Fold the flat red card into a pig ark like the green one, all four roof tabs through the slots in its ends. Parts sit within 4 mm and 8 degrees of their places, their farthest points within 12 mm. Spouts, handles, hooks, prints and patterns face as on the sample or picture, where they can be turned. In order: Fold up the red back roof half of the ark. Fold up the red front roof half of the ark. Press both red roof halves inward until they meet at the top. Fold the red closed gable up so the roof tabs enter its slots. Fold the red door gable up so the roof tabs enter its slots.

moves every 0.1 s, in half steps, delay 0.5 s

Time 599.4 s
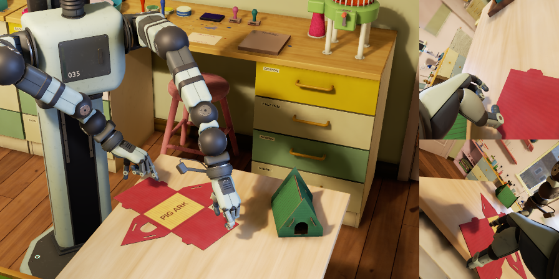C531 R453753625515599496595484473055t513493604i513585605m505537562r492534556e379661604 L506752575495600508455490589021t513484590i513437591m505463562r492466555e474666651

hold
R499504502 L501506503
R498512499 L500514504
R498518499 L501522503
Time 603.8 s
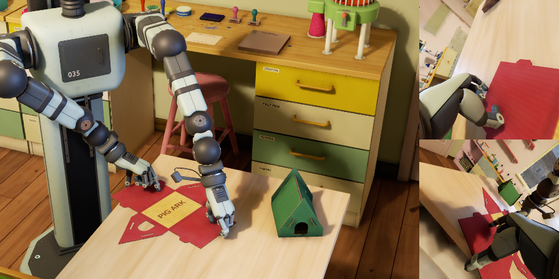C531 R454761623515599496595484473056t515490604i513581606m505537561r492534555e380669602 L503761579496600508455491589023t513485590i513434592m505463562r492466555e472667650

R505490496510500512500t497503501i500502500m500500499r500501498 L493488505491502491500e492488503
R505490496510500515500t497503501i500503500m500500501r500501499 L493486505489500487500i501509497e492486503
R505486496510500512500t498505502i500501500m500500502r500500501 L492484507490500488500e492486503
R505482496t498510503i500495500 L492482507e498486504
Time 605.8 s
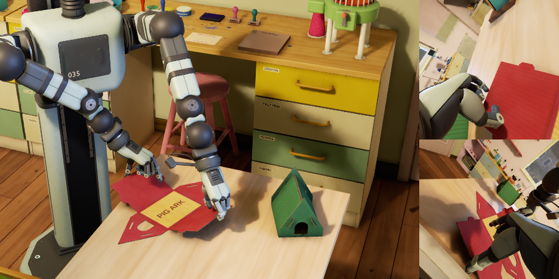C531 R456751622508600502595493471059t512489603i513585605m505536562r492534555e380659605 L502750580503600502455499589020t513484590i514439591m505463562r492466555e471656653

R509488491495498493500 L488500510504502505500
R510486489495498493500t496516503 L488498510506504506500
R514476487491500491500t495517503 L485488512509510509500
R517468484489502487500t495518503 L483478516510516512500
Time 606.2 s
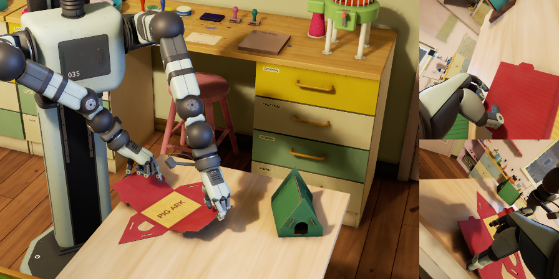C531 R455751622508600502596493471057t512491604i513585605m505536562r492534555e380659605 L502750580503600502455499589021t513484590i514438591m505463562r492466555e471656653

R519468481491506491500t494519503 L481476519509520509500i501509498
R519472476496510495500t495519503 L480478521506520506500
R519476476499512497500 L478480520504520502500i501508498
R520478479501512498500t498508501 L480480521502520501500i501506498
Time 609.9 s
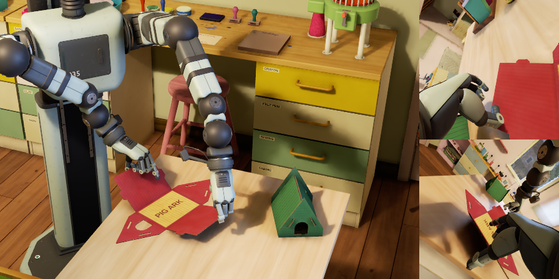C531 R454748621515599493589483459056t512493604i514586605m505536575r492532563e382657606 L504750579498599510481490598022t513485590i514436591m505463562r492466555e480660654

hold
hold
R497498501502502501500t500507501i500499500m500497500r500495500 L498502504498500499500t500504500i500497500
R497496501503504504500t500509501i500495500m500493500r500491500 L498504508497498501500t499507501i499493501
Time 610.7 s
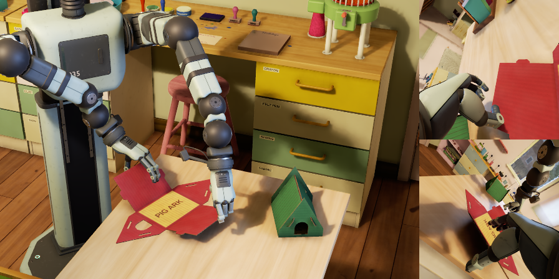C531 R454748621515599493589483458080t512490603i517585605m503589606r489590602e382657606 L504750579498600510481490598022t513485591i514436591m505463562r492466555e480660654

R496496500505508507500t500501500m500500499 L499506511496498500500t503508505i501495505
R496494498503506506500t500507500i500498500m500498499 L499506511494498499500t501504502i501496501
R496494498503506506500t500501500i501500500m500499500 L496506512495496497500t499502500
R495496497505508507500t500502500 L494506511496496498500
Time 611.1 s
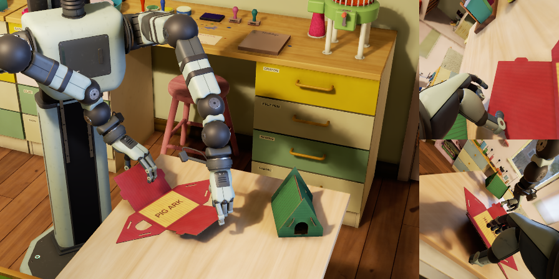C531 R453748620511599495588488454064t513500605i517576606m503578606r490579602e383655607 L503751581499600506479493598040t512496598i512424599m505463562r492466555e479659655

R496496500504506505500t500497500i500500499 L495506509496498498500
R498496499503504504500t500498500i500499500 L498506508
R502498496 L495502509
R506498492 L490500511
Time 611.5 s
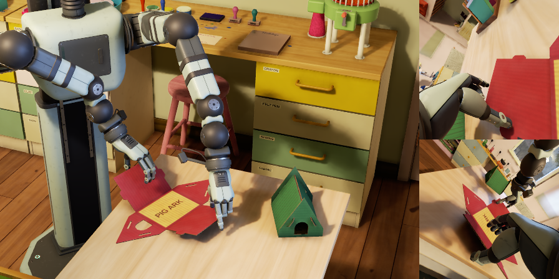C531 R453747620506600498586494450058t513505605i517576606m503576605r490577602e384653609 L503753582499600503478497597054t514506605i513415605m505463562r492466555e479658655

R508500493 L485498510
R508498493 L485496512
R508494493501502498500 L487488511
R506490492501506498500 L490482511499500502500i500501500
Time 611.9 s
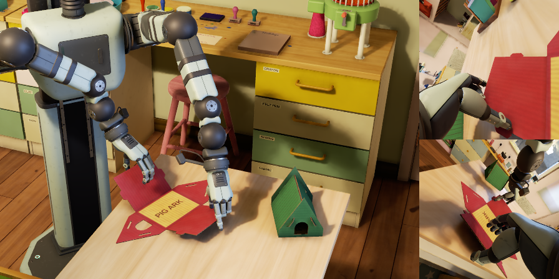C531 R452746619502600501584499446059t512504605i518576605m503576605r490577602e385652610 L503754584500600501476499597055t513507604i513414605m505463562r492466555e479657655

R507486490500510496500 L490476511499506502500
R511482488497512492500t500502500 L492470511500514500500i500503501
R513478484494514486500 L493466512500520500500
R514478482491514484500 L493468514500524500500i500499500
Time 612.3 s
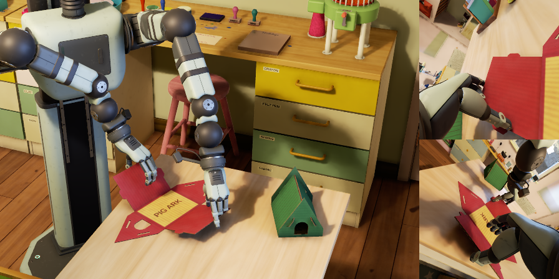C531 R454746617502600501584499446061t513502604i518576606m503576605r490577602e385652610 L501754586500600500476500597056t513507604i513413604m505463562r492466555e478655655

R513480484491514484500t500502501 L492470516500526500500
R513480484491514484500 L489472517500526500500i501499500
R512482486491514484500 L488472519500526500500
R512484486491514484500t500501500 L485476519500526500500
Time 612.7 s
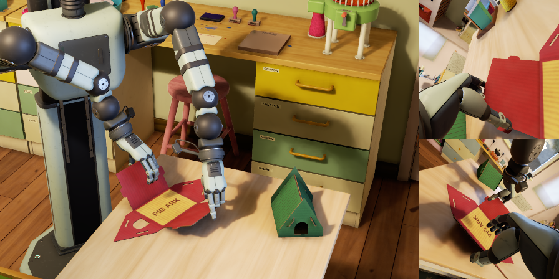C531 R456743614507600500580495440061t513502604i518576606m503576605r490577602e385651610 L499749588500600500482500598054t513507604i512416605m505463562r492466555e477651657

R509486487488514485500 L483480520499526502500
R509486487488516485500e523510508 L482482522499526502500
R511488488490516485500e526516507 L482484522500526500500
R511490488490516485500 L480486521500526500500
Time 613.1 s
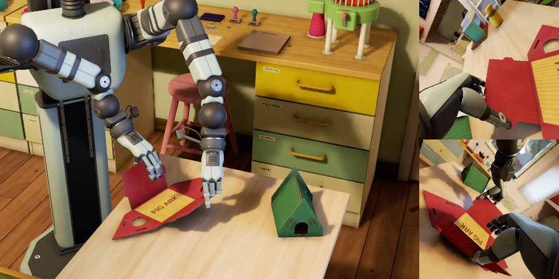C531 R460739610518598492571481433060t513503605i518576606m503576605r490577602e386650611 L497743591500600500501500600055t513507604i513414605m505463562r492466555e479646661

R509492487487514486500 L478490520502526501500
R509494487488514489500 L477492522502526501500
R511494488489514490500t500502500 L477496522500526500500
R513496489491512491500t500502499 L478498520499526502500
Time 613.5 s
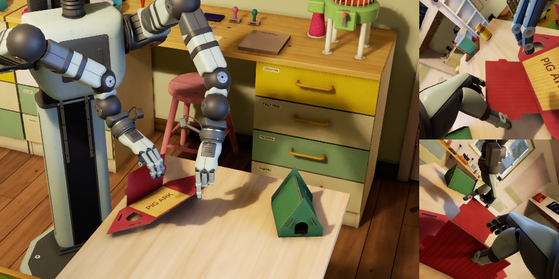C531 R463736607528594482561468427060t513503605i518576606m503576605r490577602e391651613 L494739595500600500520500598055t513507604i513414605m505463562r492466555e481643664

R513500489494506494500t500502499 L481504519496526503500
R514502487 L481508519494524503500
R514504487t500499500 L479512518493518505500
R513506489 L480514517493510505500
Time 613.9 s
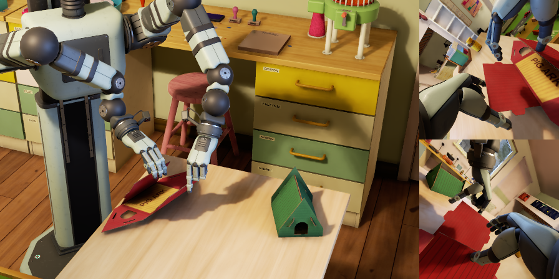C531 R465734603534589471549457425060t512503605i518576606m503576605r490577602e397654616 L490737600500600500539500592055t513507604i513414605m505463562r492466555e481641665

R508502493t500498501 L487510511i499500500
hold
L496498503
hold
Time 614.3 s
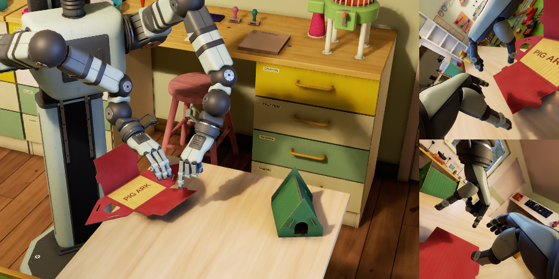C531 R469734600536587466545452424058t513505604i518576606m503576605r490577602e401656618 L486738603498600497555504583055t513507604i513414605m505463562r492466555e483642666

hold
hold
R496500503
hold
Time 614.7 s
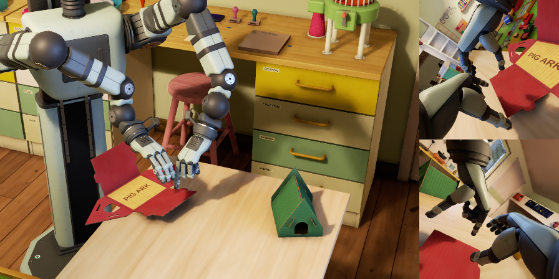C531 R471735599535587466545452424060t512503605i518576606m503576605r490577602e402657618 L484740605496600495557507582055t513507604i512414605m505463562r492466555e485643666

hold
L496500500
hold
L497498501
R496494503 L499494502
R496482503e497486496 L499482502e501488498
R497466501e497470496 L497466501e502472496
R497452501e498456499 L497450501e501460498
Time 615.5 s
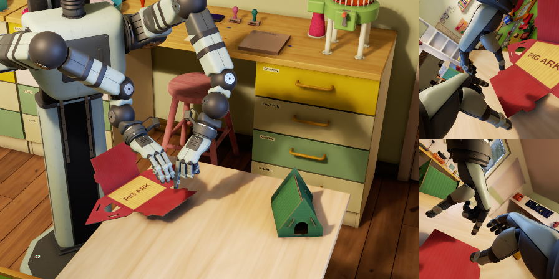C531 R471735599536587466545452424060t512503605i518576606m503576605r490577602e402657618 L484740605496600495557507582055t513507604i512414605m505463562r492466555e485643666

R496448503e496452500 L497448501e500456500
R496448503e496454498 L497448501e500458500
R497456501e498458499 L497454501e503462499
R497460501e500462500 L497460501e504464497
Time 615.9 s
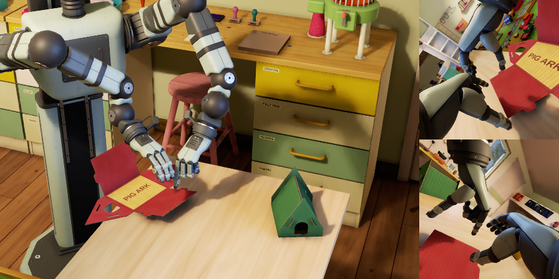C531 R470733599536587466545453424060t512503605i518576606m503576605r490577602e401656618 L484739605496600495557507582055t513507604i512414605m505463562r492466555e484642666

R499462502e501464498 L499462502e505466496
R499470502e504470497 L499470502e504472493
hold
hold
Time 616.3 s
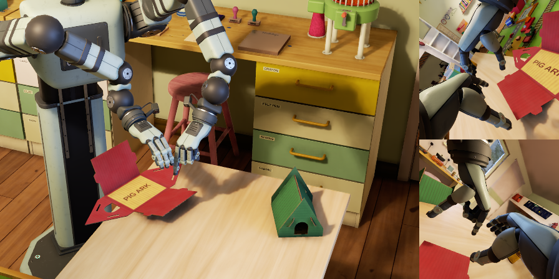C531 R470723599536587466545452424060t512503605i518576606m503576605r490577602e401646618 L484728605496600495557507582055t513507604i512414605m505463562r492466555e484632667

hold
L497496501
R496496503
hold
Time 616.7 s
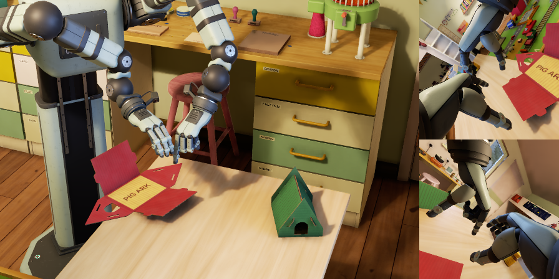C531 R470715599536587466545452424060t512503605i518576606m503576605r490577602e401638618 L484720605496600495557507582055t513507604i512414605m505463562r492466555e484623666

Re483528473
Re465560450
Re458578446
Re463582455
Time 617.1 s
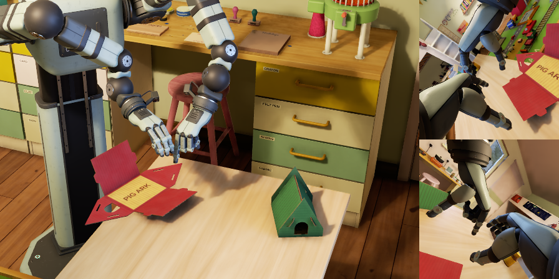C531 R471715599536587466545452424060t512503605i518576606m503576605r490577602e401637618 L484720605496600495557507582055t513507604i512414605m505463562r492466555e484623666

Re462586464
R498496504e464586474
Re466584482
Re469580490
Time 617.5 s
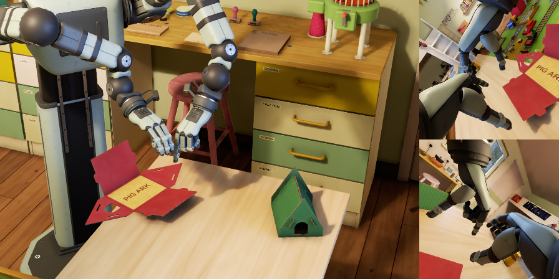C531 R471715599536587466545453424060t512503605i518576606m503576605r490577602e398643612 L484720605496600495557507582055t513507604i512414605m505463562r492466555e484623666

Re471576496
Re471568498
Re470560500
Re470550500
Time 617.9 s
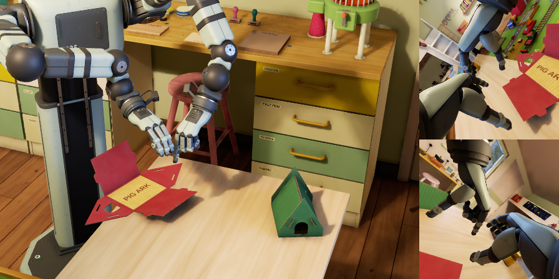C531 R470715599535587466545453424060t512503605i518576606m503576605r490577602e390662605 L484720605496600495557507582055t513507604i512414605m505463562r492466555e484623666

Re471542503
Re474532502
Re477524501
Re477520501
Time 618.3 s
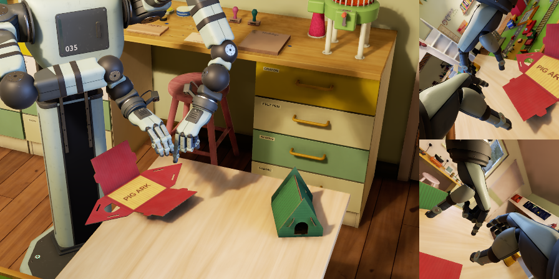C531 R470715599535587466545453424060t512503605i518576606m503576605r490577602e384679604 L484720605496600495557507582055t513507604i512414605m505463562r492466555e484623666

Re479516500
Re482514500
R499496502499500497500e484510501
R499496502e487510500
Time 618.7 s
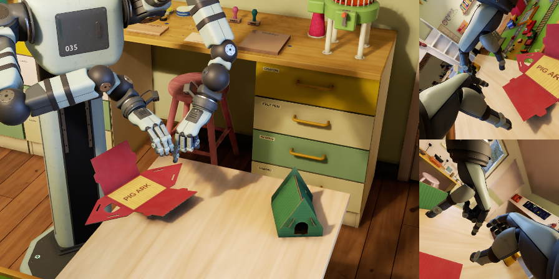C531 R470715599535587467545453424060t512503605i518576606m503576605r490577602e378690605 L484720605496600495557507582055t513507604i512414605m505463562r492466555e484623666

R497498501t500499500m500499500r500499500e489510503
R491500509501494503500t500503500i500497500m500496500r500495500e486522509 L502504496500494500500
R480502521503488508500t500506500i500493500m500492500r500492500e481540519 L510510489500488500500
R472504532504482514500t500510500i500490500m500490500r500490500 L516516483500482500500
